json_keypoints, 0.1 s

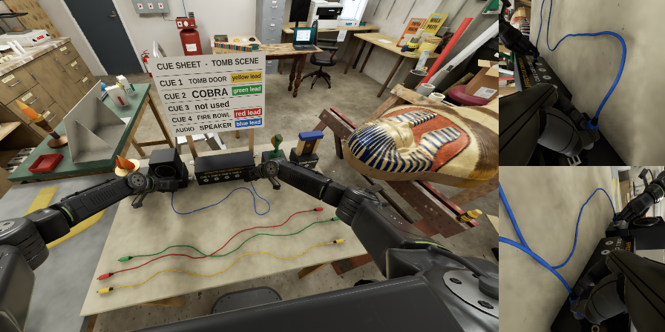R 589 -82 41, 54 -2 -84, -6 100 -6, 0, tips 9 28 104, 15 44 104, 6 38 52, -9 36 47, -18 35 43. L 584 270 43, 54 14 -83, 2 98 18, 1, tips 19 -29 104, 13 -47 106, 6 -38 53, -8 -37 47, -19 -35 43. Base. Camera 115 -10 684, 65 -10 -75, -15 -99 0
{"right": {"points": [523.7, -80.2, 141.8, 589.1, -92.5, 41.4, 588.0, -72.5, 40.2], "thumb": [8.8, 28.4, 104.0], "index": [15.4, 44.1, 103.7], "middle": [5.7, 38.0, 52.3], "ring": [-8.6, 36.3, 47.1], "little": [-18.0, 34.7, 43.0]}, "left": {"points": [519.1, 252.7, 142.1, 584.5, 280.4, 44.8, 584.1, 259.6, 40.9], "thumb": [19.2, -29.0, 103.6], "index": [13.5, -47.3, 105.7], "middle": [5.6, -38.1, 52.6], "ring": [-8.4, -36.6, 46.9], "little": [-18.7, -35.1, 42.9]}, "base": [0.0, 0.0, 0.000]}

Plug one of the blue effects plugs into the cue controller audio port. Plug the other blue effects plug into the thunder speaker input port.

{"right": {"points": [537.6, -82.6, 139.0, 604.0, -95.5, 39.4, 603.0, -75.6, 38.1], "thumb": [16.9, 64.0, 83.9], "index": [20.8, 14.9, 83.2], "middle": [5.7, 38.0, 52.2], "ring": [-8.8, 36.5, 46.8], "little": [-17.7, 33.9, 43.8]}, "left": {"points": [528.6, 253.2, 138.2, 594.3, 280.8, 41.1, 594.0, 261.2, 37.4], "thumb": [18.1, -62.6, 84.8], "index": [22.0, -11.5, 81.8], "middle": [5.6, -38.2, 52.6], "ring": [-8.5, -36.8, 46.6], "little": [-18.4, -35.2, 42.9]}, "base": [0.1, 0.0, 0.001]}
